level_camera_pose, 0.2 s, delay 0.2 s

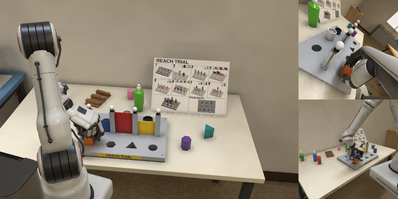R -259 906 1034, -1 100 2, 100 1 -9, 34, tips 21 37 176, 34 92 178, 9 92 178, -14 61 80, -31 59 73. Base. Camera 1736, 1 56 83, 100 -2 0
R435726509499600502600501491034t500500500i500500500m500500500r500500500l500500500 B500500500

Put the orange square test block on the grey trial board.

R435729508499600502600501491019t503536488i498481494m500484494l501499501
